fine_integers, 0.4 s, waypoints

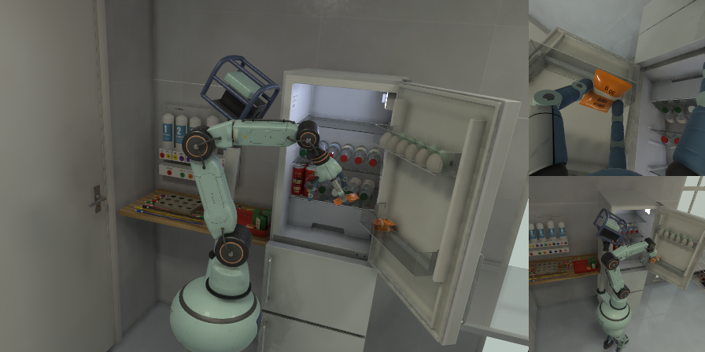R 343 8 469, 55 12 -83, -10 99 7, 97, tips 0 -47 147, 97 56 127, -8 6 147. Base. Camera 20 -1227 925, 5 95 -31, 100 -2 7
34345,786,46926,-1024,25481,1341,9661,0,-4692,14722,9724,5623,12694,-773,583,14697,0,0,0

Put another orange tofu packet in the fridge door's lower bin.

34282,829,46954,-1022,25474,1321,9400,0,-4541,14709,9760,5636,12646,-702,326,14621,-25,2,26
